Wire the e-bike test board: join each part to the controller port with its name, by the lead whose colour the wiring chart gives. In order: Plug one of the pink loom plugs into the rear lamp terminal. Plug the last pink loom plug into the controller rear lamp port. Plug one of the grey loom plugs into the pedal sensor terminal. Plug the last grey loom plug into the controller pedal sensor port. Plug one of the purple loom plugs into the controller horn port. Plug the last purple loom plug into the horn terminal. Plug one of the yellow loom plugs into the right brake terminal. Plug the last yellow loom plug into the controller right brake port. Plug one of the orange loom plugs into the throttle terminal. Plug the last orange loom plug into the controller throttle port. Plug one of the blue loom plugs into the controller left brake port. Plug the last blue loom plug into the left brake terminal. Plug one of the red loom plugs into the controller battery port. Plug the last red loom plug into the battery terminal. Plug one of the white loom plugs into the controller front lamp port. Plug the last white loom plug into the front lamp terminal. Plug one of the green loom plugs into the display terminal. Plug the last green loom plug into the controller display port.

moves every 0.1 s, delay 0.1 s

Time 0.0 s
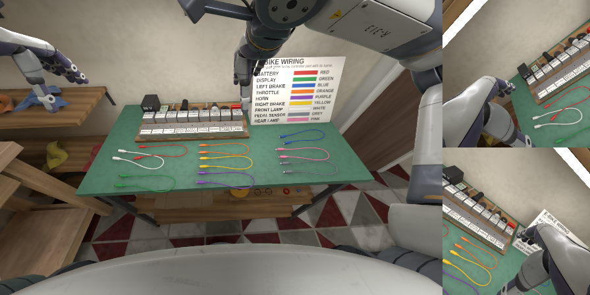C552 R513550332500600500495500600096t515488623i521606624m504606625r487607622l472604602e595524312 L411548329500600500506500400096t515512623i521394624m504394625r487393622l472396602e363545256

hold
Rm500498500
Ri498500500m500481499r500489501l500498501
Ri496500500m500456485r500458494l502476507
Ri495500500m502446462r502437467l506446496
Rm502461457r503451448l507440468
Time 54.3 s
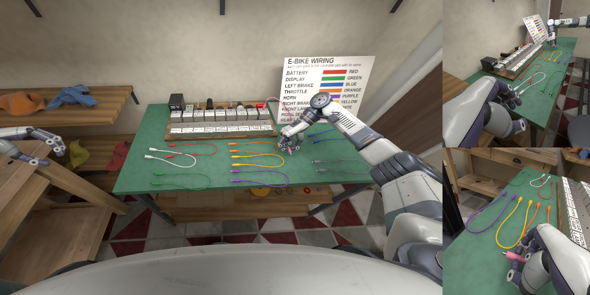C552 R572625348503592461400500493001t518534606i519557607m507544563r490541557l479541551e616581294 L377589311550584478440515421024t515472624i521434625m504434625r488433622l473431609e360550227

R475440512520491502500
R466442517524490502500r500502499
R462449519526490503500t501507496
R462460521527491504500i501493497
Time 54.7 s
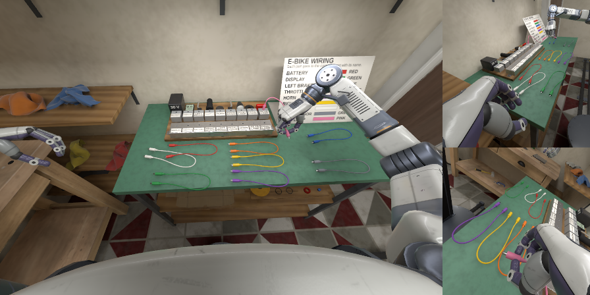C552 R561604355504600491402502481002t518534606i519557607m507545562r490543556l478541551e616576297 L377590311550584478440515422024t515472624i521434625m504434625r488433622l473431609e360550228

R466468521528493506500t501508496i502492496
R472478521529495507500t501510494i502490494e501500499
R478483521529498507500t501512493i502488492e506502493
R483490521529502507500t501514492i502486491
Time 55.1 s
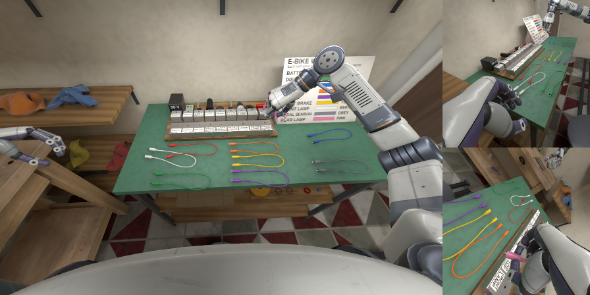C552 R549594364495596528403503475001t518535605i520557607m507545562r490543556l478541551e616575298 L377590311550584478440515422024t515472624i521434625m504434625r488433622l473431609e360550227

R486494521528505507500t501515491i502484490
R488497520528507506500t502516490i500484489
R490499521528509505500t503519489i502482489
R490503520527511505500
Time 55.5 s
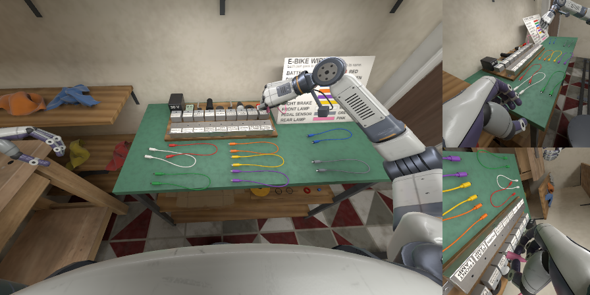C552 R543591374492578562401503484000t517535605i519556607m507545562r490543556l478541551e619579292 L377589311550584478440515421024t515472624i521434625m504434625r488433622l473431609e360550227

R491507521527513504500
R491514520526514503500
R492523519523513502500
R493537514517510501500
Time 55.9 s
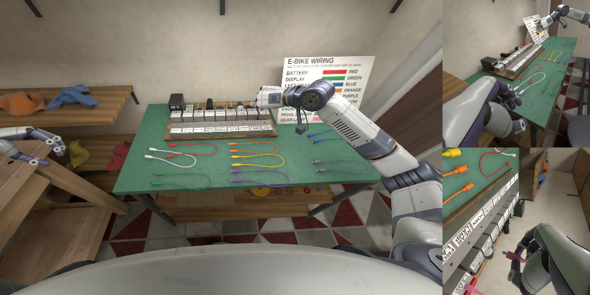C552 R540594383502553585400501502000t517535606i519556608m507545562r490543556l478541551e618588287 L377589311550584478440515421024t515472624i521434625m504434625r488433622l473431609e360550228

R496547509511506500500
R499547505506504500500
R500537503503502500500t503517490i504484490
R500521501t503513493i503488493l500501499
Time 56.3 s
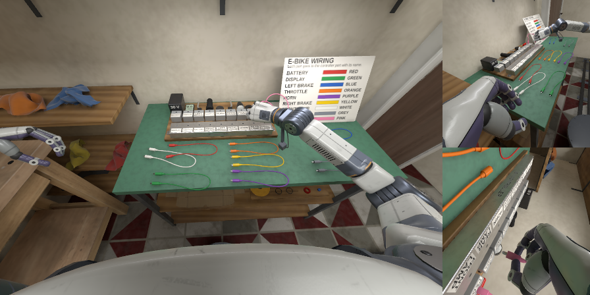C552 R539610385507544589400500508000t517535606i519556608m507545562r490543556l478541551e615598282 L377589311550584478440515421024t515472624i521434625m504434625r488433622l473431609e360550227

Rt502508496i502492496r500501499
hold
hold
Ri501491495r500499500l500500501
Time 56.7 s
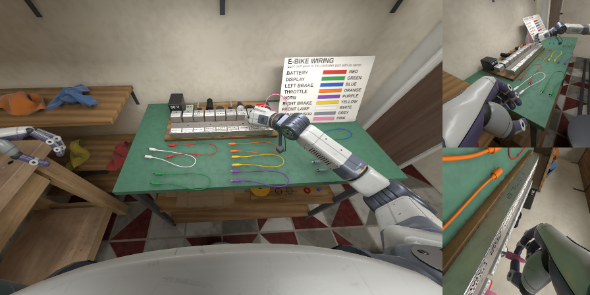C552 R539612386507544590400500508001t518535606i520556608m507545562r490544555l478542550e615599282 L377589311550584478440515421024t515472624i521434625m504434625r488433622l473431609e360550227

hold
hold
hold
R501502500501500505500
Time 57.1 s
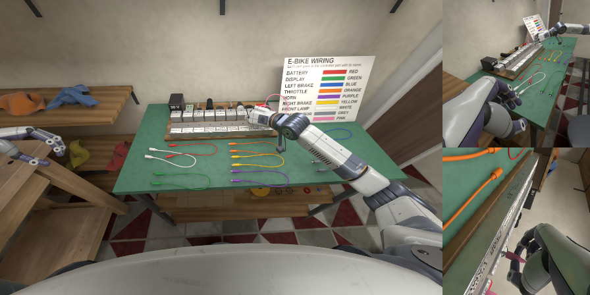C552 R539612386507544589400500508001t518535606i519556608m507545562r490543555l478542551e615599282 L377589311550584478440515421024t515472624i521434625m504434625r488433622l473431609e360550227

R501505501501500509500
R502507501501500508500
R501505501
R500504500
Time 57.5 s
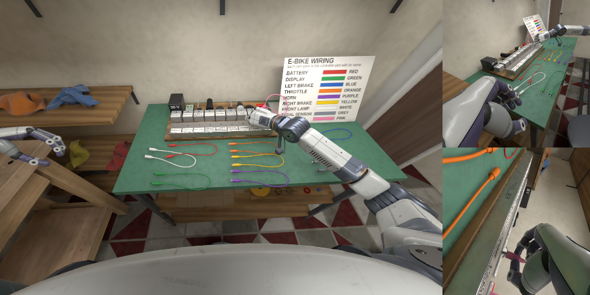C552 R540614386504544590401491508001t518535606i519556608m507545562r490543555l478542551e615600280 L377589311550584478440515421024t515472624i521434625m504434625r488433622l473431609e360550227

R499504500
R499504500
R500504500
hold
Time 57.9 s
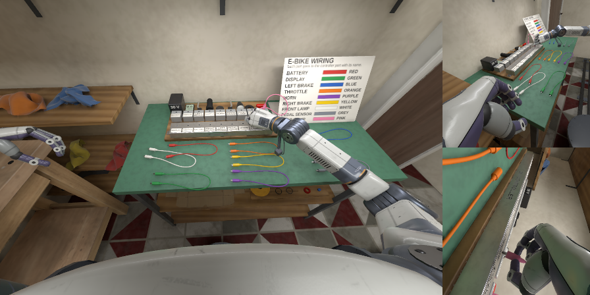C552 R539615386503543590401491508001t518535606i519556608m507545562r490543555l478542551e615600280 L377589311550584478440515422024t515472624i521434625m504434625r488433622l473431609e360550228

Rt501510495i502490494
Rt501512494i502488493
Rt502514493i502486492
Rt502515492i501485490
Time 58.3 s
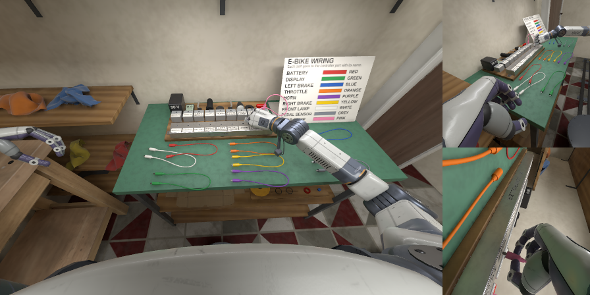C552 R539616386503543590401491508001t517535606i519556608m507545562r490543555l478542551e615600280 L377590311550584478440515422024t515472624i521434625m504434625r488433622l473431609e360550228

Rt503517490i503484489
Rt503519489i504482488
hold
R500502500i504482487
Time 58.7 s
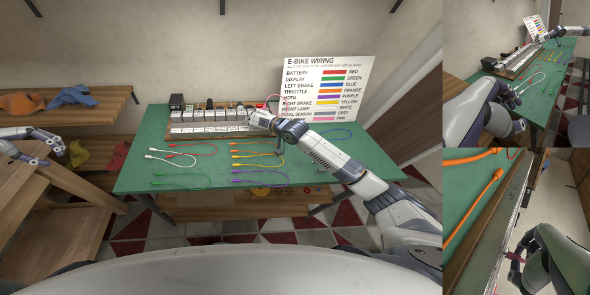C552 R539616386503543590401491508001t518535606i519556608m507545562r490543555l478542551e615600280 L377590311550584478440515422024t515472624i521434625m504434625r488433622l473431609e360550228

R500504499t503520488
R499507498
R499509498
R499509498
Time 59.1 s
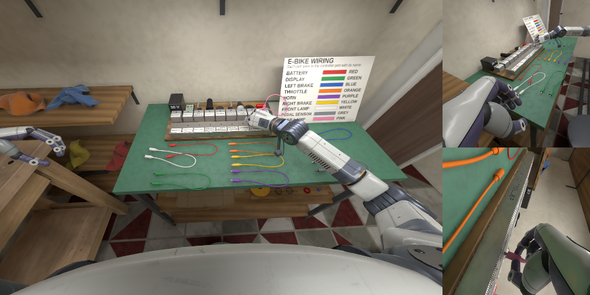C552 R539616386503543590401491508000t517535606i519556608m507545562r490543555l478542551e615601279 L377589311550584478440515422024t515472624i521434625m504434625r488433622l473431609e360550228

R499509498
R500510498
R500510499
R501510499
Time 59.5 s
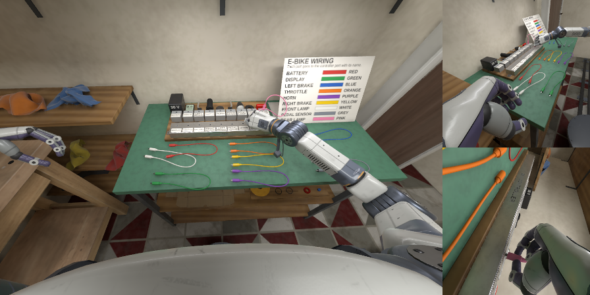C552 R539617385503542591401491508000t515535606i519556608m507545562r490543555l478542551e615602279 L377590311550584478440515422024t515472624i521434625m504434625r488433622l473431609e360550228

R501511499
R501512499
hold
hold
